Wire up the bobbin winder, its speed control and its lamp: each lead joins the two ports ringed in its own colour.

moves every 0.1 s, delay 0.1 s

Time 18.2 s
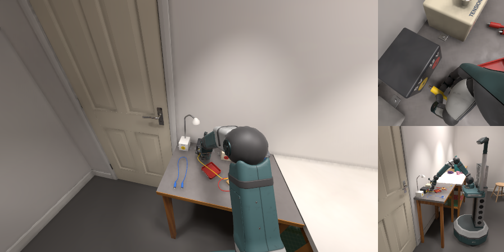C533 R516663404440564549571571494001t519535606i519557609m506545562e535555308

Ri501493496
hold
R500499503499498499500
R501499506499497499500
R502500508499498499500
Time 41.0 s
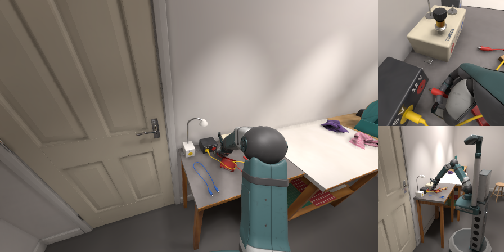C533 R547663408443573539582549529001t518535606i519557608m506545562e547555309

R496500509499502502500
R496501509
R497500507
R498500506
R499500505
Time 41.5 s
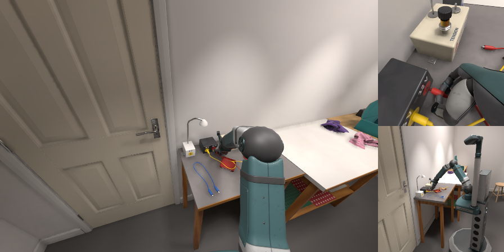C533 R546663412443572539582551527001t518535606i518557608m506545562e547557312

R500500503
Rt502509497i502492496m500500501
Rt502510496i502490495
Rt502512495i502489494
Rt503515492i503485491
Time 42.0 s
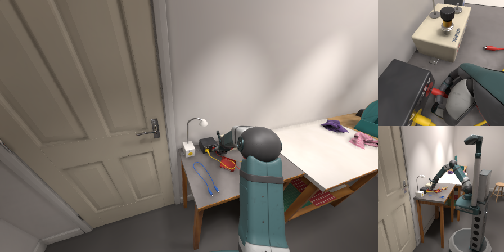C533 R546663413443572539582551527001t518535606i519557608m506545563e547557312

R499500502t504522487i505480486
R498500503t504522486i505480485
R498499504t504522486i505479485
R498499505500500500500t504522487
R497498506
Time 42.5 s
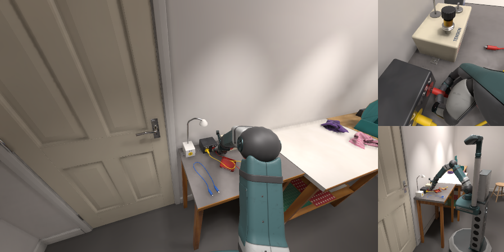C533 R545663413443572539582551527000t517536605i519557607m506545563e546558313

R497498507
R497498507
R497498508
hold
hold
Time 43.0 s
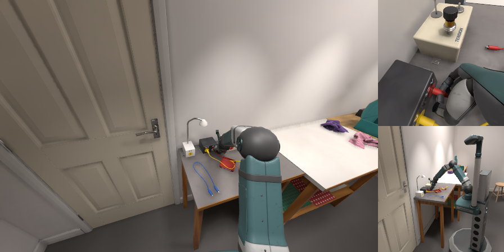C533 R544663415442572539582551526000t517536605i518557607m506545563e546559314

hold
R497499505
R497499507
R496499508
R496498508
R497499506
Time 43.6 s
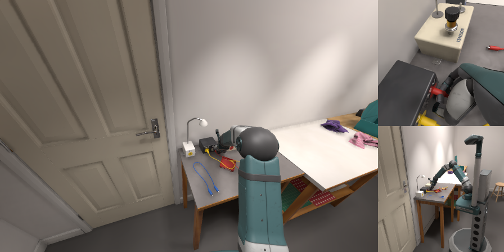C533 R544663415442572539582552526000t516537605i518557608m506545563e546559315

R498499504
R499500502
R500500500
hold
hold
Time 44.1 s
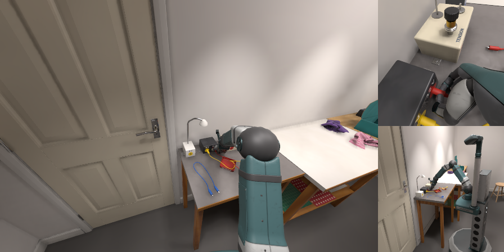C533 R545663415443572539582551526000t517536605i518557608m506545563e546558314

R500500501500500500500t503517490i504483489
Rt501506497i501494497
Rt500499500i500501500
Rt500497500i500503500
Rt500495500i499504500
Rt500493502i499507500m500499505
Rt500494501m500498507
R500500499t501499501i500503500m500498508
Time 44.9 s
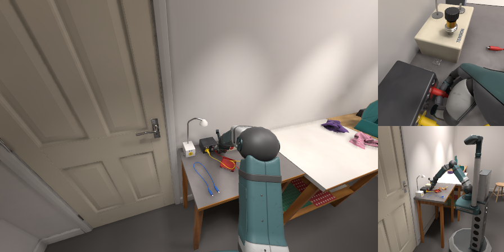C533 R545663415442572539582551526009t517529606i518563608m506544565e546558313

Rm500500506
Ri500499500m500500502
R500500500m500500503
R501498499m500501503
R503496496m500501504
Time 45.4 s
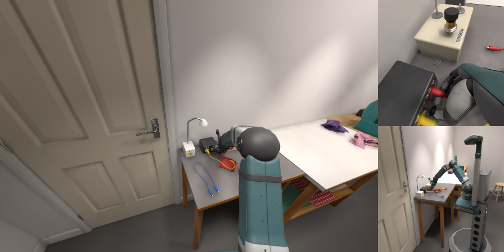C533 R545663415443572539582551526009t518530607i518565608m506543572e546558313

R507492491500501500500
R511489487500501499500m500500501
R517485483501496495500
R523484481501489491500
R530485480501483486500
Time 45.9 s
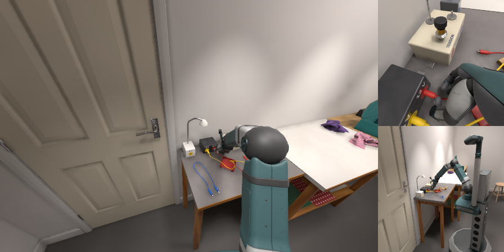C533 R551658408444574538583547530009t518530607i518565608m506543575e548553306

R534488481501479483500
R537491482501478481500
R538493483500479481500
R538494485499479481500
R539495486499479480500
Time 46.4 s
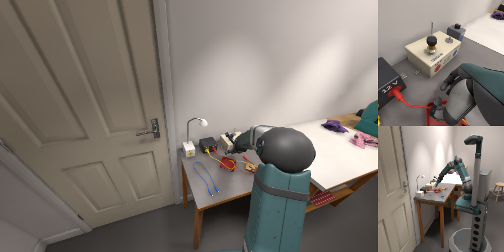C533 R569653399459589521577521560009t518530607i518565608m507543575e553549298

R538497486498479480500
R538498486498480480500
R538500486497480480500
R538500487496480479500
R537502487495481479500
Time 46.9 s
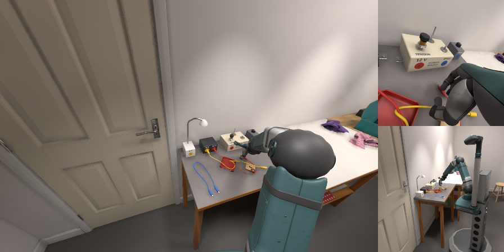C533 R589652391488599507554500584009t518530607i518565608m507543575e557548295

R537503487495481479500
R536505487495481479500
R536507488494481479500
R535510488493482479500
R533512489493483480500
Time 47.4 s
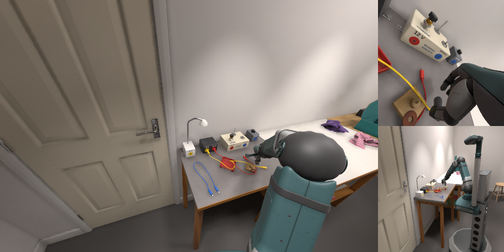C533 R609654385524597500521495598009t518530607i518565608m507543575e562549295

R527516491495489486500
R520518493497495492500
R511513496
hold
hold
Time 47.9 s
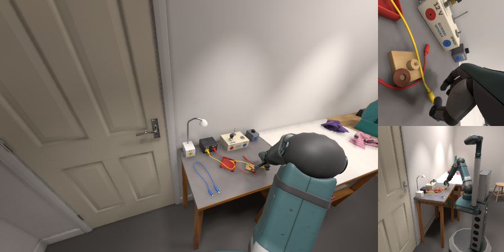C533 R620661382540592499507499600009t518530607i518565608m507543575e566552298

hold
hold
hold
R500507503
R500514504500499500500
R500519504
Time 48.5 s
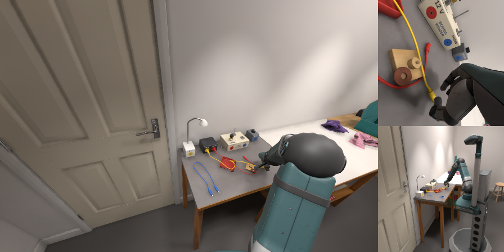C533 R620664382540591499506499600009t518530607i518565608m507543575e567553300

R500517501
R500511500
hold
R500502500500500500500
Rt500499500
Rt500505500i501495500
R500501500
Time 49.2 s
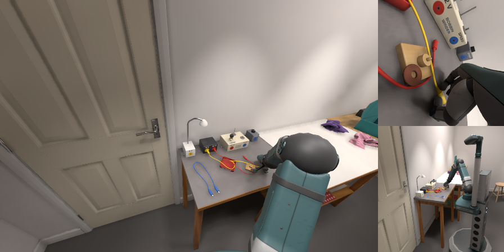C533 R620668383541591499506498600009t518530606i518564608m507543575e569555303

R500500499t500504500
Rt500502500i500495500
R500500499t500499500i499500500
Rt501502498i501495498m500500498
R500499500t501509495i502491495m500500497
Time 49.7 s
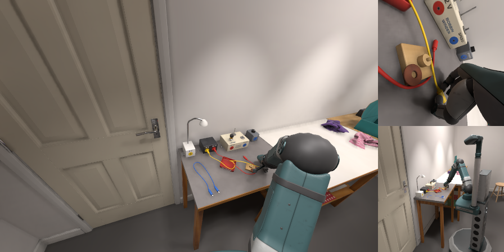C533 R620668383541591499506498600003t517533606i518559608m507543575e569555302

R500496500t502513492i503487492
R500491500t501509495i501492495m500500497
R500482500499499499500t500506498i500494498m500500497
R499472500498497499500m500500497
R495462500496494498500m500500497
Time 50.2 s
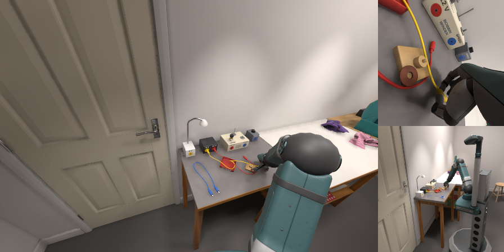C533 R620663383541591499505499600001t518535605i519557607m507543570e566552299

R491455499494491496500t501506497m500500497
R484448499492488495500
R475444500490485495500t501507497m500500497
R464444500489481495500t501508496i501492496m500500497
R456448501490479494500t502510495i502490494
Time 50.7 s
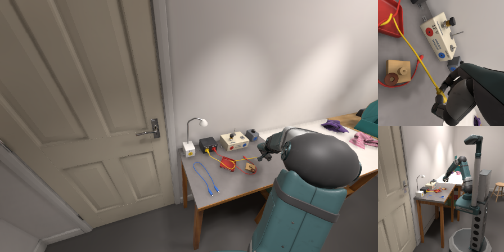C533 R612638382549587496485512598001t517535606i519557608m507544566e556544286

R448456501490477494500t502511494i502489493m500501498
R441463502490475494500t502513493i503488493
R436472503491474494500t502514492i503487492m500501499
R434480503492473494500m500501499
R433488504492473494500t502515492i503486492
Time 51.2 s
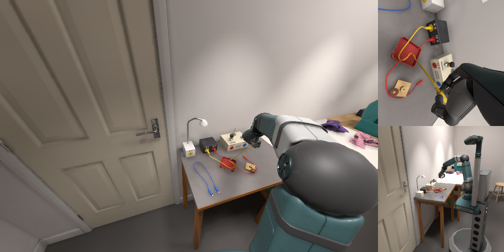C533 R584618383558581506448531580001t518535605i518557607m507545563e547541276

R433494504492473495500
R433501505493473494500
R434507505493473494500
R434514505493472494500
R434519506494472494500
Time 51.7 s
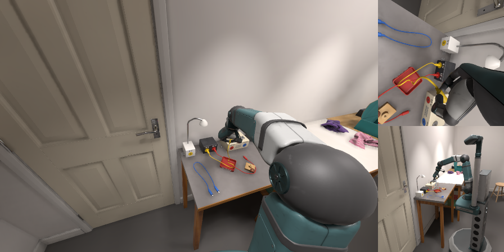C533 R553616385560576525422547543001t518535606i519557608m507545563e542541277

R435525507495472494500
R437532508495473494500
R441540509495473493500
R446546510495474493500
R454551510495477494500
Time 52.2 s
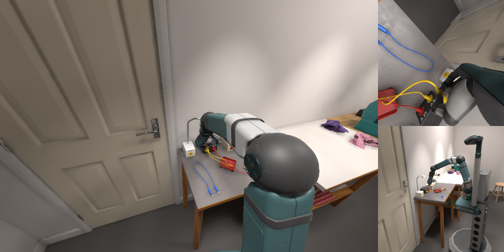C533 R523631390551573546419559498001t518535606i519557608m507545563e535545290

R462553511496480494500
R473550509497485496500
R482544508498489497500
R489536506
R493528505
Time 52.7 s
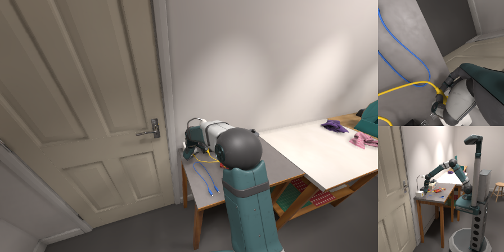C533 R508656395543572554428564472001t518535606i519557608m507545563e527555306

R496516503500499500500t501513494i503487492
Rt500509496i502491494
Rt500506498i501493496
R500499499
hold
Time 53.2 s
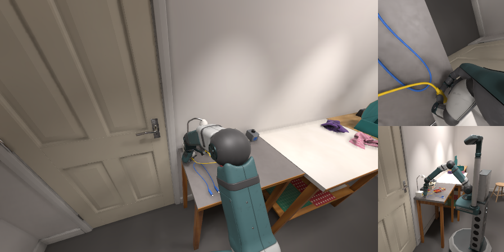C533 R507662396543572555429564471001t517535606i518557608m507545563e526556308

R500500501500501500500
R499500505496507501500
R498501510493513501500
R498501510494510501500
R498500508
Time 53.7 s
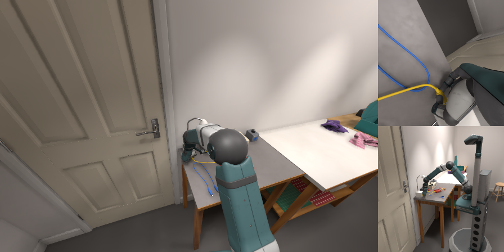C533 R506662398548575545425562476001t517535606i518557608m507545563e525560313

R499499505500501500500
R499500505
hold
hold
Rt502508496i502491495
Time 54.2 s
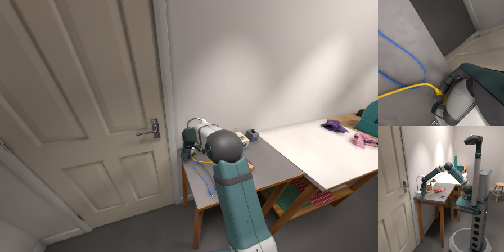C533 R506662400548576544425561476002t517535606i518557608m507545563e525561314

Rt501510495i502490494
Rt502514493i503487492
R500499502t503520489i504481487
R500499503t503522486i505479484
R500499504
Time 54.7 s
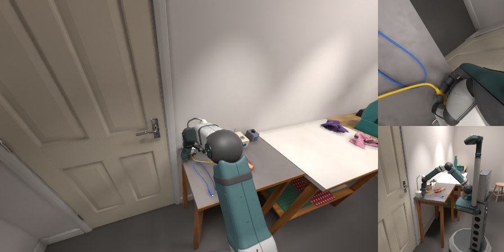C533 R506662401548576544425561476001t518536606i518557608m507545563e525561314

R499499505
R499498506
R498498507t503521487
R498498507
R498498507
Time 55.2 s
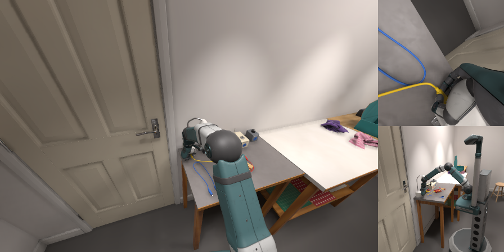C533 R506662402548576544425562476000t518536605i519557608m507545563e524562316

R498497507
hold
hold
hold
hold
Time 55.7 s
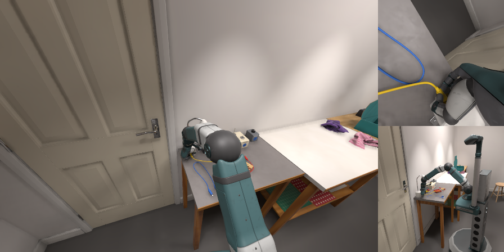C533 R505662403548576544425562476000t519537605i519558608m507545563e524563316

hold
R499498504
R499498505
R499498506
R499498507
R499498505
R500499503
R500499500
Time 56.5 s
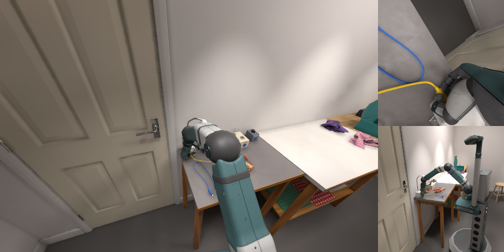C533 R505662403548576544425562476000t519537605i519558608m507545563e524563316

R501500498
R501500497
hold
hold
R500500499t503516490i504483489
R500500500t501506497i501493497
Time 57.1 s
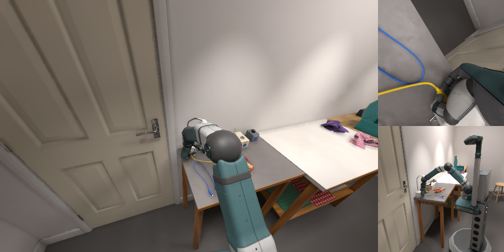C533 R506662403548576544425562477000t517537605i518558608m507545563e525562315

Rt500499500i500501500
R500499500t500496501i500503500
R499498499t500495501i500505500
R498496496500499500500t500493500i499506499m500499505
R496492491500498500500t500496500i499505499m500498507
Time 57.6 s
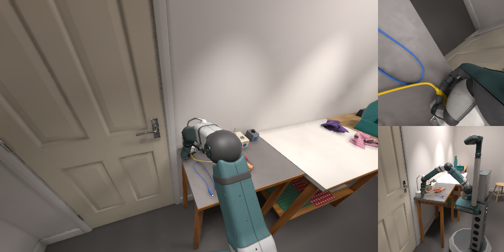C533 R505661402548576544425562476007t517531606i518563608m507545563e525562314

R496488487500499500500i499502499m500499508
R503486485501506502500m500500506
R513486486502515504500i500499500m500500505
R523487490503525507500
R528489495504531508500
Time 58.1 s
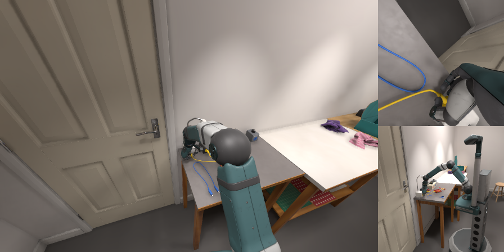C533 R509655395551577537419558492010t517529606i518565608m507543573e528555307

R532492498504534510500
R535494500504535510500
R536495501504536511500
R536496502505536511500
R537496503505535512500
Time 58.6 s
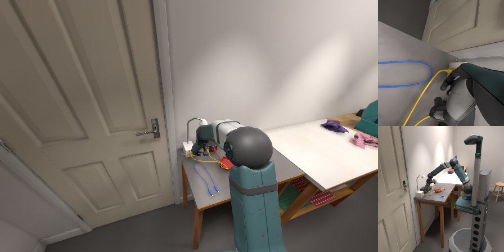C533 R526652394551585510422541548009t517529606i518565608m507543574e536551302

R537497503505535512500
R538497503506535513500
R538498503506535513500
R539499503507534513500
R539499503507534514500
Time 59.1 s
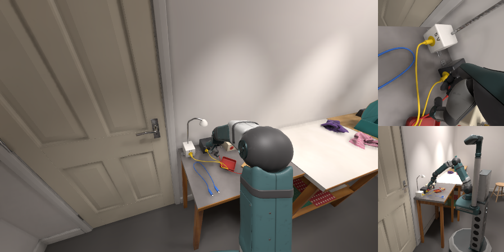C533 R544651395530595493460519590009t517529606i518565608m507543574e543549299

R539499502508534514500
R539500502508534514500
R540501502509533515500
R540502501510533515500
R540503500510533516500
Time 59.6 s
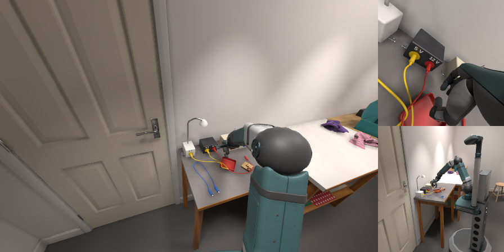C533 R562652397500600498517502599009t517529606i518565608m507543574e549548297

R540503500511532516500
R540504501512532516500
R540505500512531517500
R540507500513531517500
R540509500514530517500
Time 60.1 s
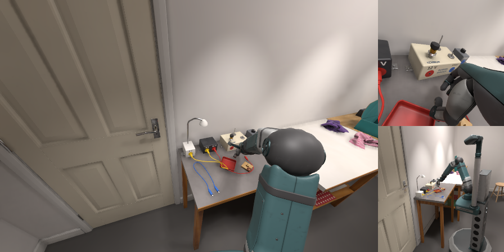C533 R581654399476594526568497573009t517529606i518564608m507543574e555549298

R537510500514527516500
R532512500512523514500
R526514500508516509500
R521516500504509505500
R513511500
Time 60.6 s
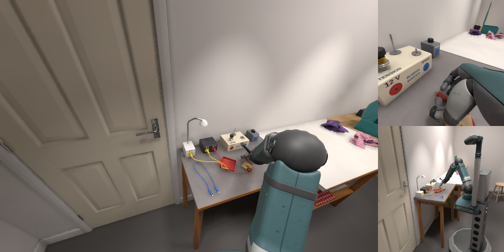C533 R595660400471581551589504545009t517529606i518564608m507543574e562554303

R506504500501501500500
hold
R500500499500500500500
R501502500
R504507502
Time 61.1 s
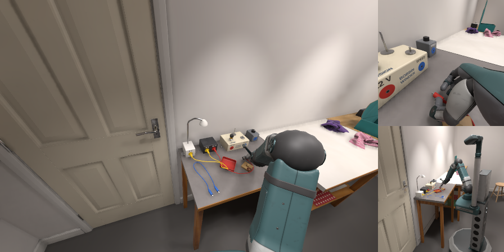C533 R597661400471581552590504544009t517529606i518564608m507543574e563554304

R508513503500501500500
R506514502
R503511501
R500509500
R500509500
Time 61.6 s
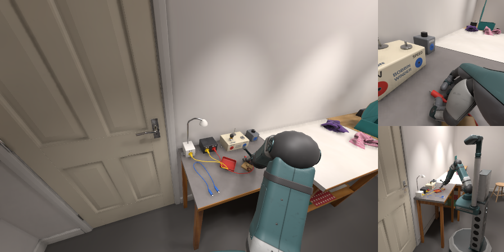C533 R599667401472581552590504543009t517529606i518564608m507543574e565558308

R500506500
hold
hold
hold
R501500499t500505500i500495500
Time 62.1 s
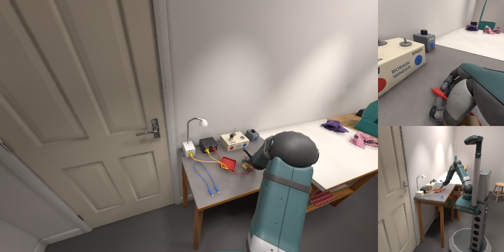C533 R599668401472581552590503543009t518529606i518564607m507543574e566559309

R501500498
R501500498500500500500
Ri501495500
Rt500499499i500498499
R500499500t500505496i501493496m500500498
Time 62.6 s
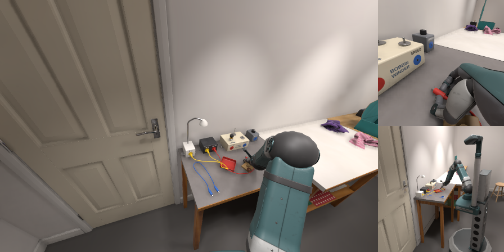C533 R600668401472581552590503543003t518533606i518559608m507543574e566558308

R500496500t501509495i502491494m500500497
R500491500t501505498i501496498m500500497
R503485496500501501500t501505499i501495498m500500497
R508481490499503501500i501494498m500500497
R514478480498505503500m500500497
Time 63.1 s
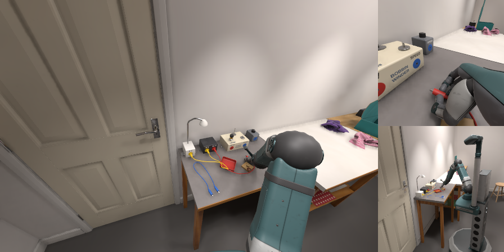C533 R601663399472581552591504541001t518535605i519558607m507543570e565555304

R517476472496507504500t501506498i501493497m500500497
R515473462495508505500
R511471455495509506500t501508497i501491496m500500497
R499469450495508506500t501510496i502490495m500500497
R486469449495506506500t501511494i502489493
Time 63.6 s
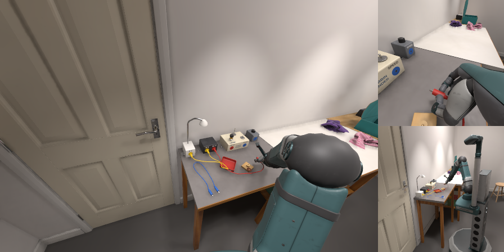C533 R606649379472582550595515527000t518535606i518557608m507544565e559545286

R471471453495503506500t502513493i503488492m500501498
R459473462496500505500t502514492i503486491
R450475476496495505500t502515492i503485490m500501499
R445477492496492505500
R446484515497490504500
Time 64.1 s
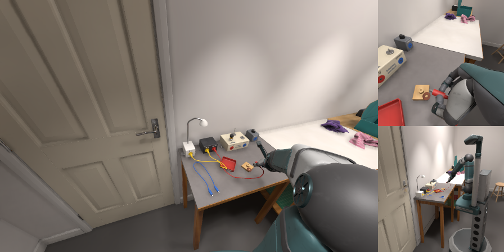C533 R586635362464583544593525528001t517535606i519557608m507545563e544539262

R453494535498489504500
R470509551499492503500
R487521558500496503500
R502530558501500503500
R510535554502502503500
